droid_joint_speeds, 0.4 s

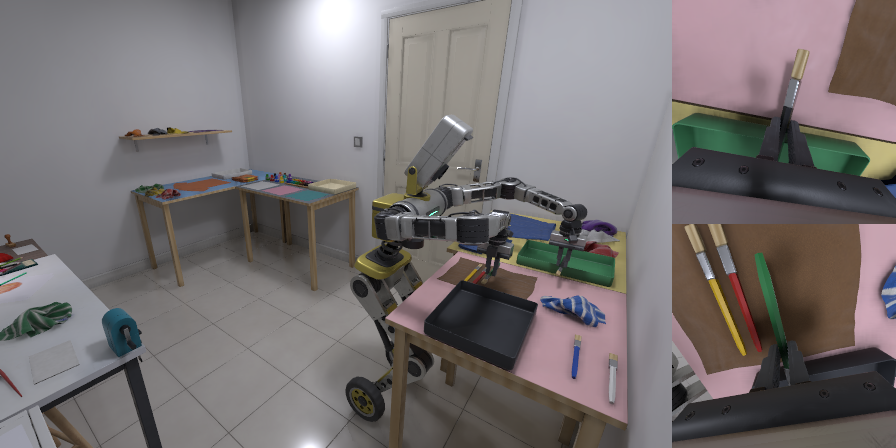R joints 102 8 -99 104 -80 80 4, 342 41 835, 0 0 -100, 100 0 0, 13. L joints 102 44 -107 76 100 -83 -60, 532 293 832, 0 0 -100, -100 0 0, 12. Torso joints 277. Base. Camera 621 -1159 1429, -62 71 -34, 76 65 -2

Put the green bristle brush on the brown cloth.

[-0.06, -0.47, -0.02, -0.01, -0.08, -0.09, 0.46, 0.91, 0.04, 0.23, 0.00, 0.30, -0.06, -0.01, 0.08, 0.91, 0.000, 0.000, 0.000, 0.000]
